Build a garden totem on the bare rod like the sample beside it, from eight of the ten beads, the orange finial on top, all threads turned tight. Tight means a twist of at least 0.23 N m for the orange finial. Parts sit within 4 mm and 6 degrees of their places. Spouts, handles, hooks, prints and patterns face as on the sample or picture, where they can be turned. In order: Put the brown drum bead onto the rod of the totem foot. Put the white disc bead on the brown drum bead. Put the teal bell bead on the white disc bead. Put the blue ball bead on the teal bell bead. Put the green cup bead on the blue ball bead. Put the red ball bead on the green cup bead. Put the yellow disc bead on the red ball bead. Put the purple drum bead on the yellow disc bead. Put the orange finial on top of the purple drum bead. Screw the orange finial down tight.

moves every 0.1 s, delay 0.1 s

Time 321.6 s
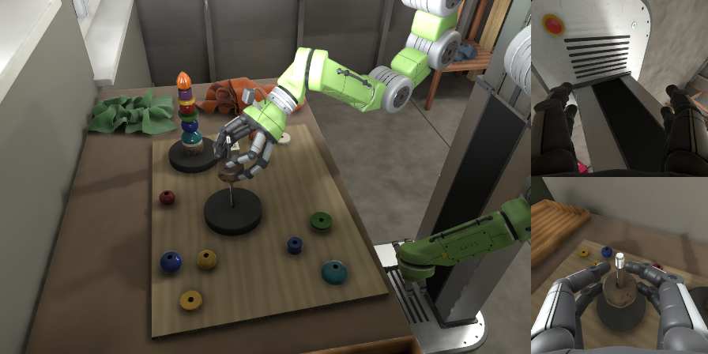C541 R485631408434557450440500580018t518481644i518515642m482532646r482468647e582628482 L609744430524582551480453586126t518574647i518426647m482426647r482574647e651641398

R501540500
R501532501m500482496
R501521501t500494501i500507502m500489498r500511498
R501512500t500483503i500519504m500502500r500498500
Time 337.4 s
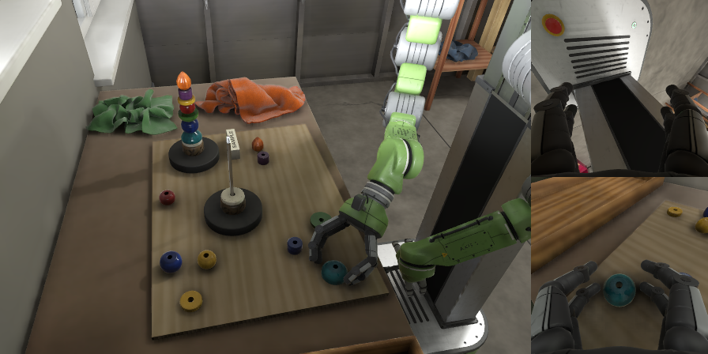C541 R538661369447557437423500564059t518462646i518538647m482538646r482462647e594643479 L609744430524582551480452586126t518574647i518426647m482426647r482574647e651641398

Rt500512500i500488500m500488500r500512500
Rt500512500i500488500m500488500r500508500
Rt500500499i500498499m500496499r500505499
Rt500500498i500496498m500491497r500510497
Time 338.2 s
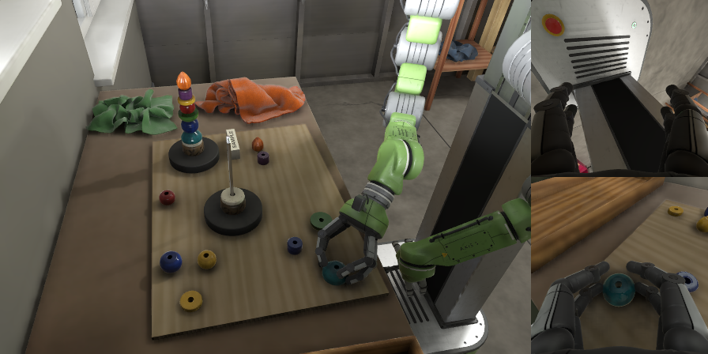C541 R538661369447557437423500564020t518480644i518516643m482530646r482467646e594643479 L609744430524582551480452586126t518574647i518426647m482426647r482574647e651641398

hold
Ri500501501
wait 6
R499492501
R499481502
R497467503500501499500
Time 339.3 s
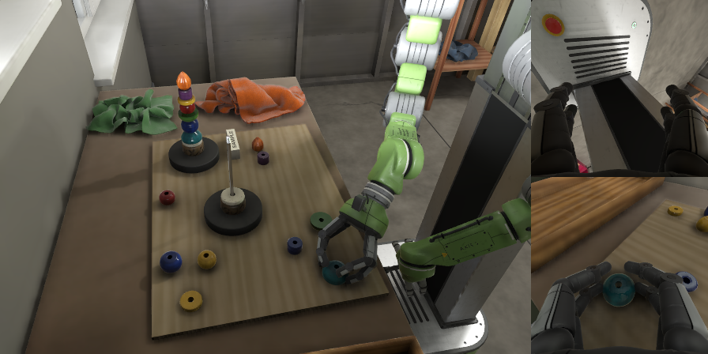C541 R538661369447557437423500564017t518482644i518514643m482530646r482467646e594643479 L609744430524582551480452586126t518574647i518426647m482426647r482574647e651641398

R493460506501501498500t500506499i500493498m500487497r500514497
R484456512504502497500t500507499m500491498
R475457519506504496500t500495503i500507504m500507504r500493504
R470459523505505495500t500495503i500507504m500506504r500494504
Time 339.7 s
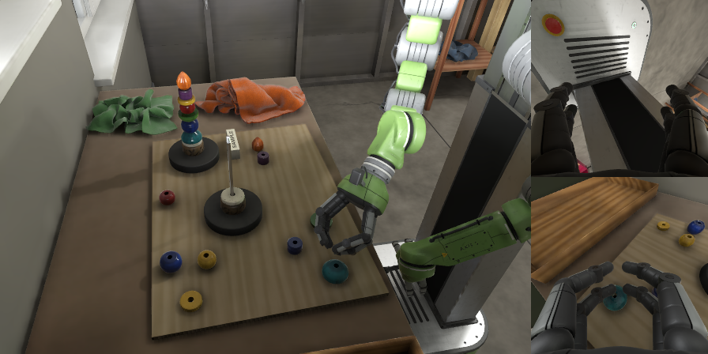C541 R534645372448560439424500565008t518486643i518510642m482511642r482488642e592638475 L609744430524582551480452586126t518574647i518426647m482426647r482574647e651641398

R468462525504506496500t500494503i500510504m500509504r500492504
R467462526503506498500
R467463526501506500500
R467463526499506502500
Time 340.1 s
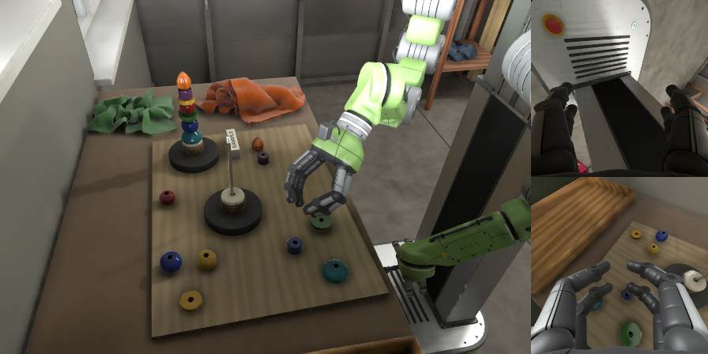C541 R520628382447567447430500571023t518480646i518519646m482519646r482481646e585630470 L609744430524582551480452586126t518574647i518426647m482426647r482574647e651641398

R467464526498505503500
R467465527497505504500e484493499 Le500499500
R467468528496506505500
R468474526497505505500
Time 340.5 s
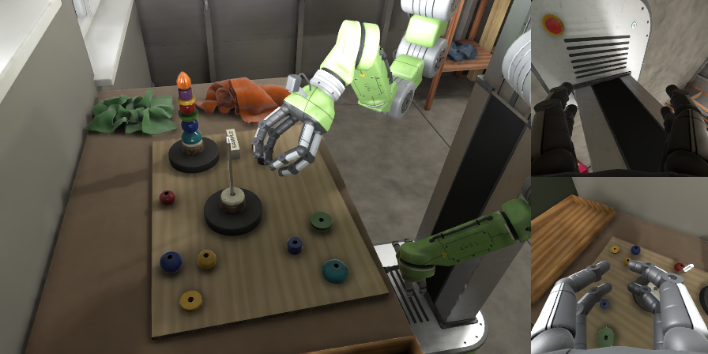C541 R505612393441563450435500576025t518480647i518520646m482520646r482480646e578625469 L609744430524582551480452586126t518574647i518426647m482426647r482574647e651641398

R471481523497503503500
R473491522498502502500
R474497521
R478501518500501501500
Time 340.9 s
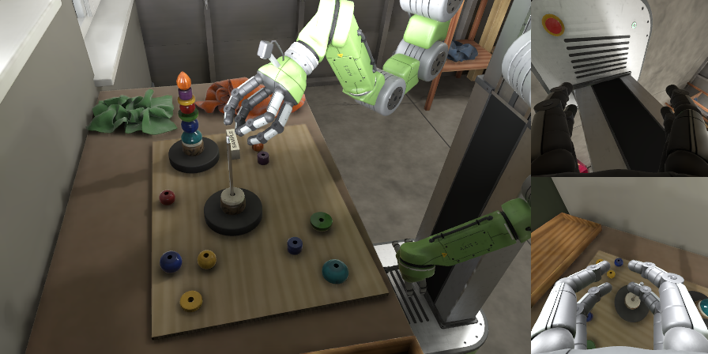C541 R492604404435558450439500579025t518480647i518520646m482520646r482480646e572622471 L609744430524582551480452586126t518574647i518426647m482426647r482574647e650641398

R484503514
R492503508
hold
hold
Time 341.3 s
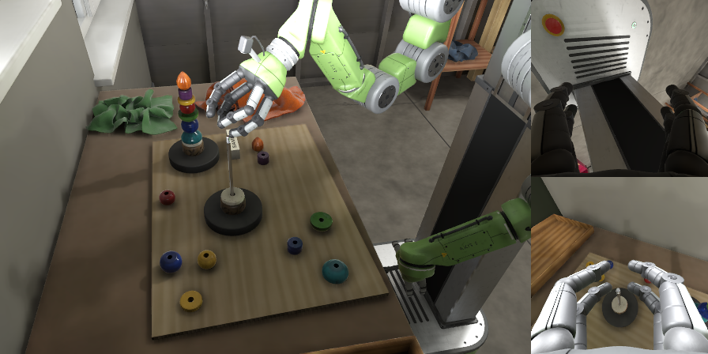C541 R484605410435558451440500580025t518480647i518520646m482520646r482480646e569622473 L609744430524582551480452586126t518574647i518426647m482426647r482574647e651641398

hold
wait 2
R502499500
hold
hold
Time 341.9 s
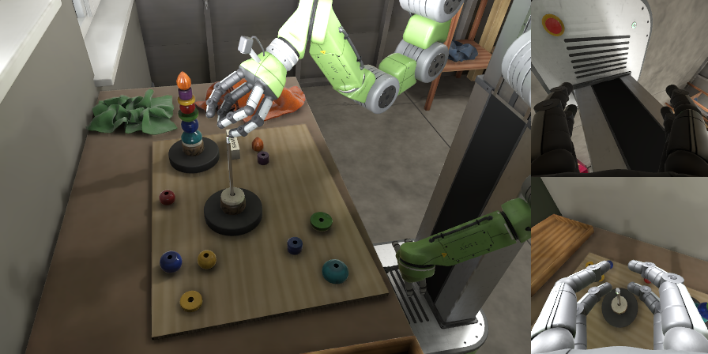C541 R484605409434557451440500580025t518480647i518520646m482520646r482480646e570623473 L609744430524582551480452586126t518574647i518426647m482426647r482574647e651641398

hold
R508500500500499500500t500494500i500506500m500506500r500494500
R518502498500498500500t500489500i500511500m500512500r500488500
R529506494500496500500t500484500i500516500m500516500r500484500
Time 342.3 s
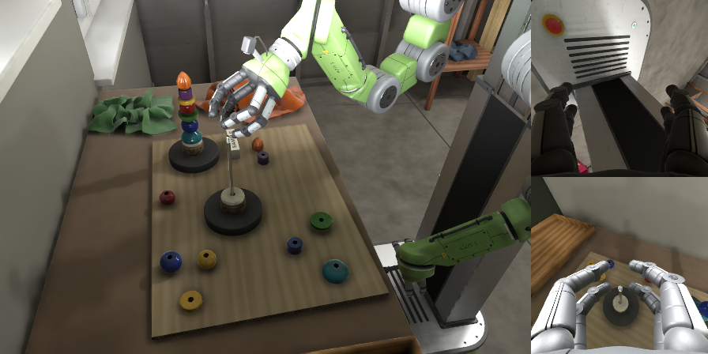C541 R487605409435557450439500579030t518477647i518523647m482522646r482477646e570623473 L609744430524582551480452586126t518574647i518426647m482426647r482574647e651641398

R536510490500495500500t500486500i500514500m500515500r500486500
R539516485500495500500
R539521480500495500500r500495500
R536525477500495500500t500499500
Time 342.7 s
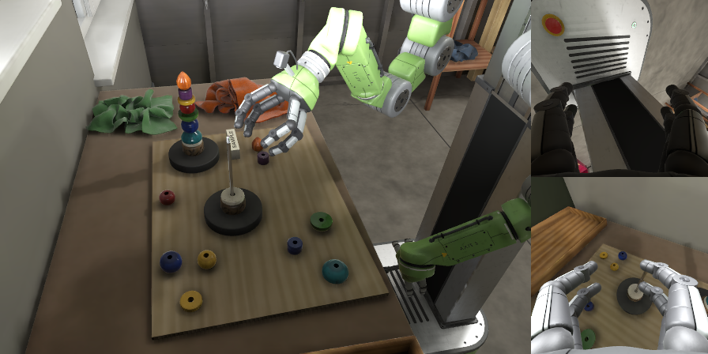C541 R502611404438557446434500575061t518461647i518538647m482538646r482462647e579627476 L609744430524582551480452586126t518574647i518426647m482426647r482574647e650641398

R533528476500496499500
R531530476499496499500
R530531475499496500500
R530530475500496500500
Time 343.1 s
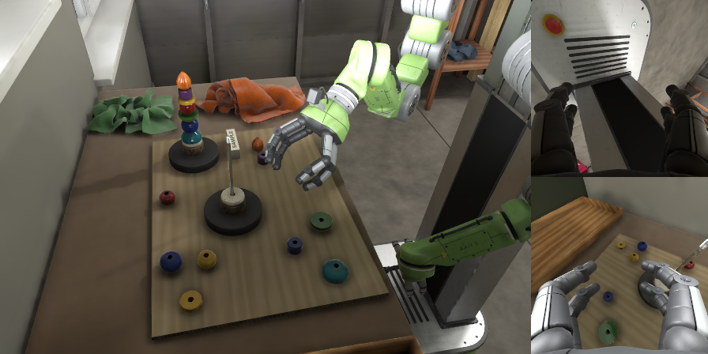C541 R517623393442557442430500571062t518461647i518538647m482539646r482461647e587633479 L609744430524582551480452586126t518574647i518426647m482426647r482574647e651641398

R530530475500496500500
R530530474500496500500
R529530475500496500500
R528528476
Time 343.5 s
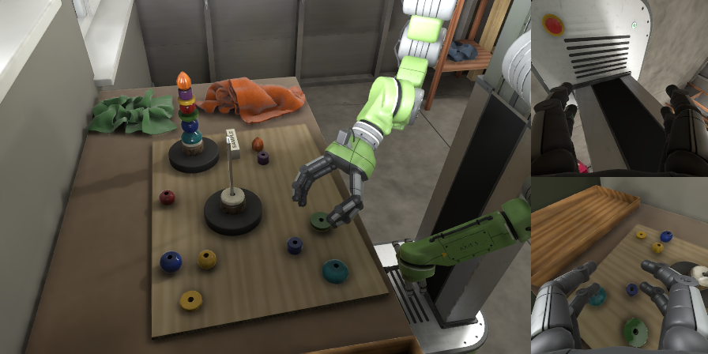C541 R530636381445557439426499567062t518461647i518539647m482539646r482461647e592637481 L609744430524582551480452586126t518574647i518426647m482426647r482574647e651641398

R525526479499497500500
R519519485
R512512491500498499500
R506505495
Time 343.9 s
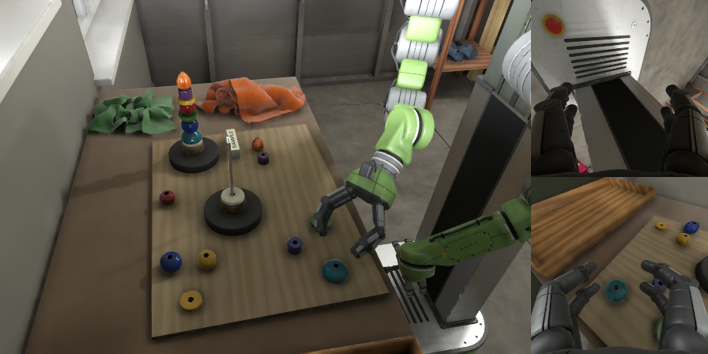C541 R540646373447557437424500565062t518461647i518539647m482539646r482461647e594640480 L609744430524582551480452586126t518574647i518426647m482426647r482574647e651641398

hold
R500500501
hold
hold
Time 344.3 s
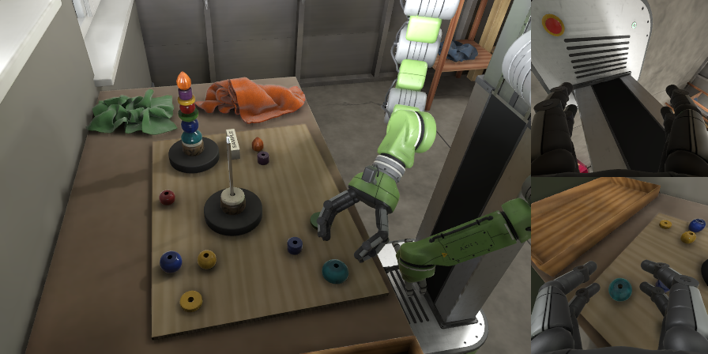C541 R541647372448557437423500564062t518461647i518539647m482539646r482461647e594640480 L609744430524582551480452586126t518574647i518426647m482426647r482574647e651641398

hold
hold
R499500501
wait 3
R498506498
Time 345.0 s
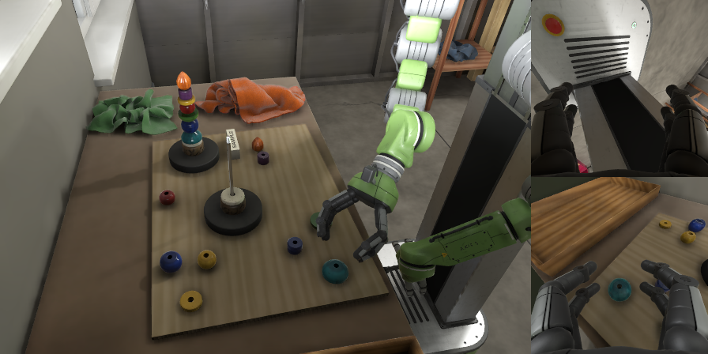C541 R540647372448557437423500564062t518461647i518539647m482539646r482461647e594640480 L609744430524582551480452586126t518574647i518426647m482426647r482574647e651641398

R496512495
R495518494
R496520495
R497520497
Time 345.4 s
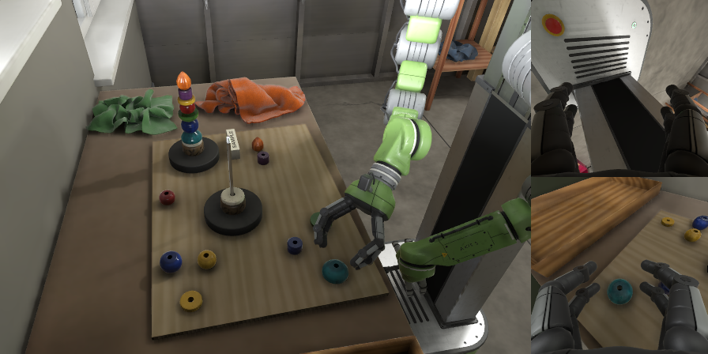C541 R539652370448558437423500564062t518461647i518539647m482539646r482461647e594641479 L609744430524582551480452586126t518574647i518426647m482426647r482574647e651641398

R498518499
R500514500
R500511501t500503500i500497500m500497500r500503500
R500506500t500509500i500492500m500492500r500508500
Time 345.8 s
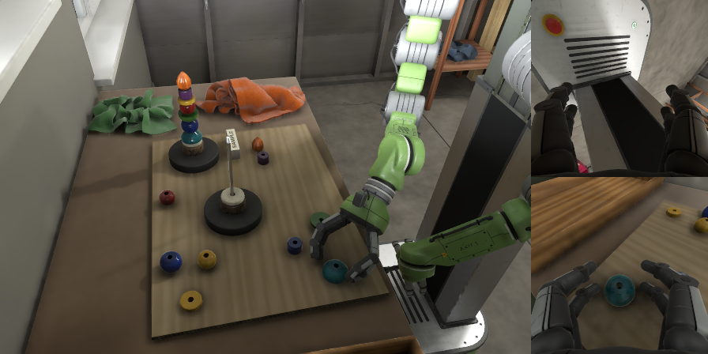C541 R538660369448558437423500564062t518461647i518539647m482539646r482461647e594643480 L609744430524582551480452586126t518574647i518426647m482426647r482574647e651641398

R500503500t500512500i500488500m500488500r500512500
Rt500512500i500488500m500488500r500512500
Rt500511500i500488500m500488500r500512500
Rt500501499i500498499m500496499r500503499
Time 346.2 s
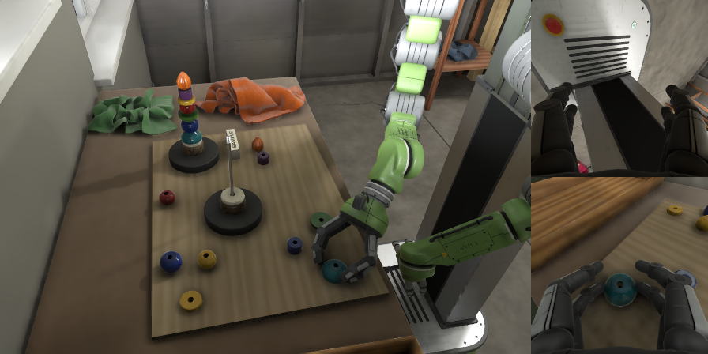C541 R538661369447557437423500564040t518472647i518528647m482533647r482469647e594643480 L609744430524582551481452586126t518574647i518426647m482426647r482574647e650641398

Rt500501498i500496498m500491497r500509497
Rt500504497i500492496m500485495r500515495
Rt500508497i500489496m500482495r500518495
hold
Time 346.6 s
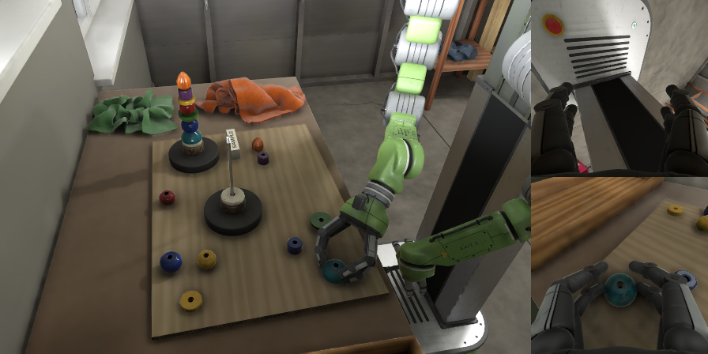C541 R538661369448557437423500564025t518479644i518519644m482532646r482470646e594643480 L609744430524582551480452586126t518574647i518426647m482426647r482574647e650641398

Ri500496499m500483496
Rt500500501r500517496
Rt500500501
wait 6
R500499501
R500495501
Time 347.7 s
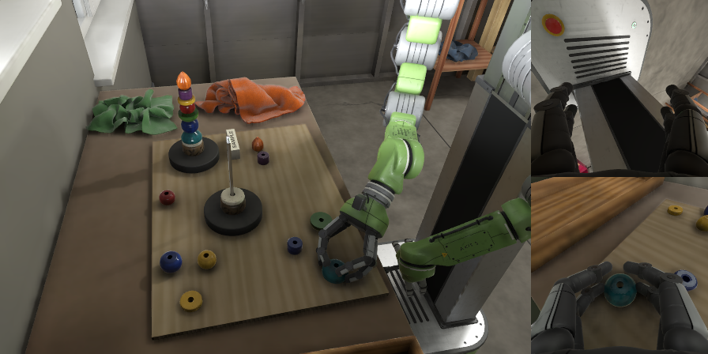C541 R538661369448557437423500564014t518483644i518513642m482531646r482470646e594643480 L609744430524582551480452586126t518574647i518426647m482426647r482574647e651641398

R500491501
R500488501
R500489501
R500492501
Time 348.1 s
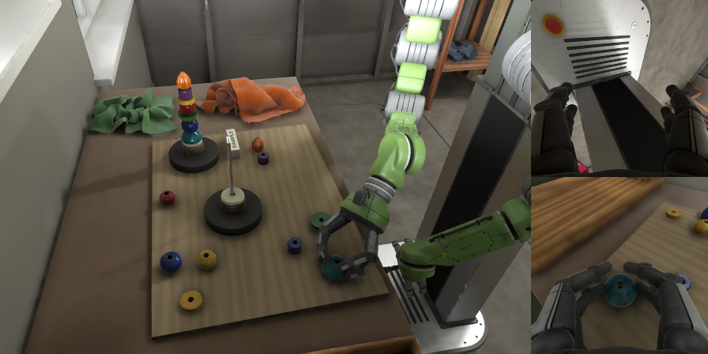C541 R538658369448557437423500564014t518483644i518513642m482532646r482470646e594642480 L609744430524582551480452586126t518574647i518426647m482426647r482574647e651641398

hold
R500498500
hold
hold
hold
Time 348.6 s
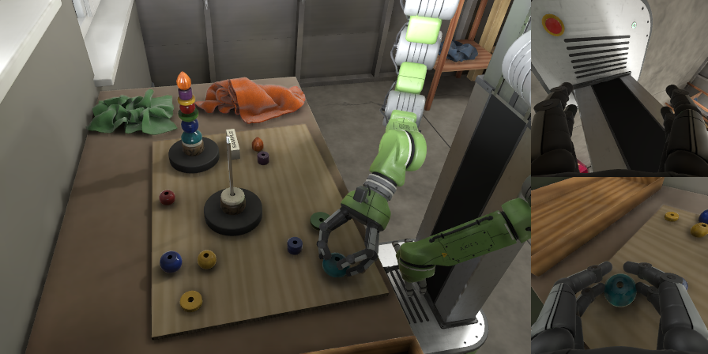C541 R538656369448557437423500564014t518483644i518513642m482532646r482470646e594642479 L609744430524582551480452586126t518574647i518426647m482426647r482574647e651641398

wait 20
R500491501
R498481503
R493471507500501500500
R487465511500502500500
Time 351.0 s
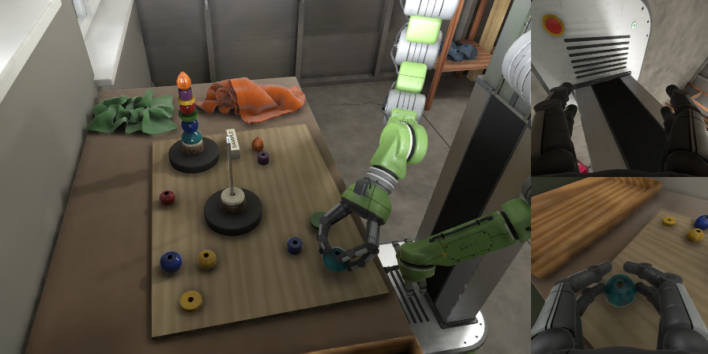C541 R537651370448557437423500564014t518483644i518513642m482532646r482470646e594641479 L609744430524582551480452586126t518574647i518426647m482426647r482574647e651641398

R479461516500504500500
R473461520500505500500e491493492 Le500499500
R470462523500505500500
R469463524500505501500
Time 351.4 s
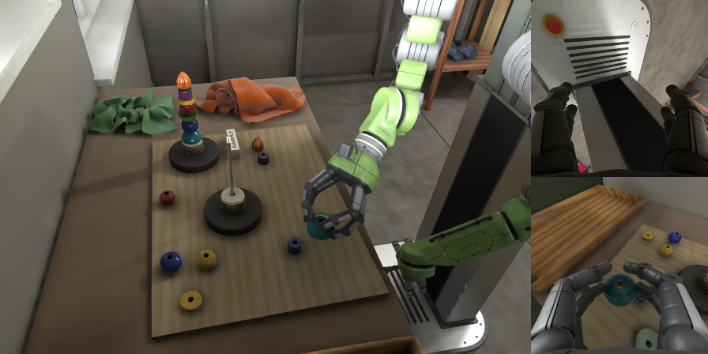C541 R527635377444557440427501568014t518483644i518513642m482532646r482470646e591637476 L609744430524582551480452586126t518574647i518426647m482426647r482574647e650641398

R468465525500506500500
R468465525500506500500
R468466525501505500500
R467467525501505500500
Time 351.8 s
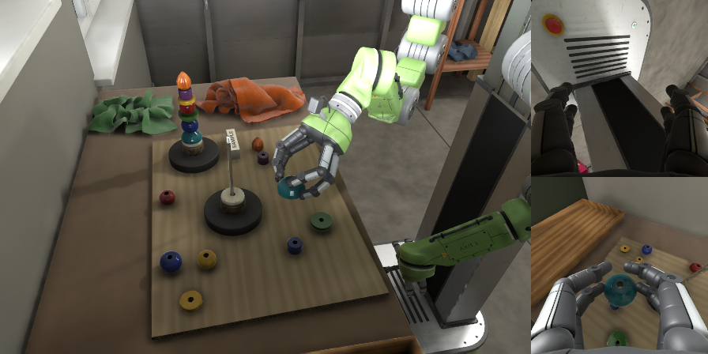C541 R513619388440557444433501574014t518483644i518513642m482532646r482470646e585632473 L609744430524582551480452586126t518574647i518426647m482426647r482574647e650641398

R467470525500505500500
R468473525500505501500
R472479523500504501500
R474484521500503500500
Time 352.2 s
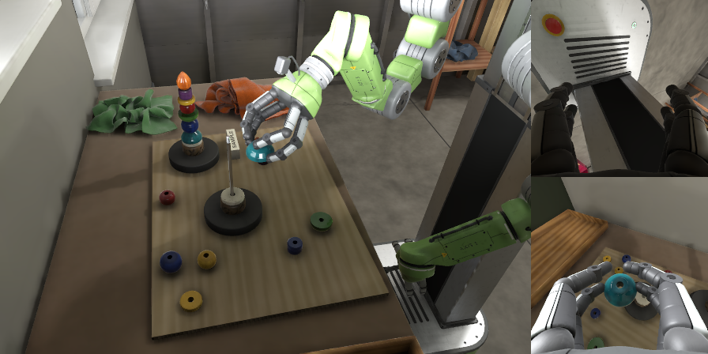C541 R499607399436557449438500578014t518483644i518513642m482532646r482470646e577626471 L609744430524582551480452586126t518574647i518426647m482426647r482574647e650641398

R475491519500502500500
R476496519
R480501517500501500500
R485502513
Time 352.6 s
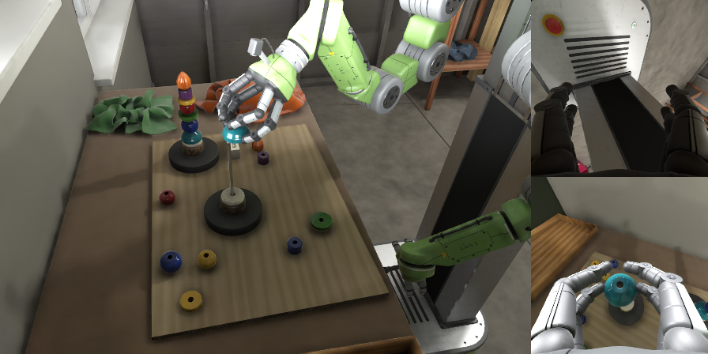C541 R488604407435558450439500580014t518483644i518513642m482532646r482470646e571622472 L609744430524582551480452586126t518574647i518426647m482426647r482574647e650641398

R493502507
hold
R501499500
R501499500
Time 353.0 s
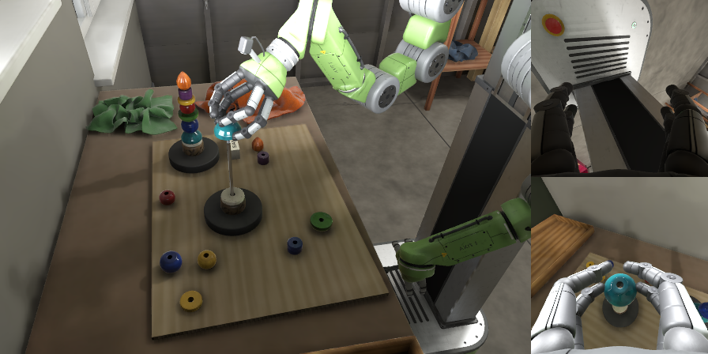C541 R485605409435558451440500580014t518483644i518513642m482532646r482470646e570622473 L609744430524582551480452586126t518574647i518426647m482426647r482574647e650641398

hold
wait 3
R502499501
hold
hold
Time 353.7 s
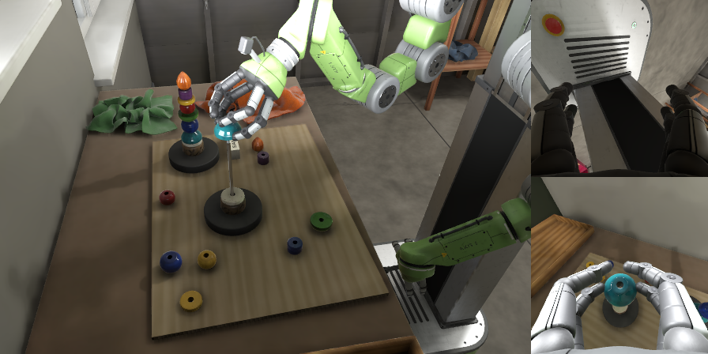C541 R485605409435558451440500580014t518483644i518513642m482532646r482470646e570622473 L609744430524582551480452586126t518574647i518426647m482426647r482574647e650641398

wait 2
R500502499
R500504498
R501507498
R501511500
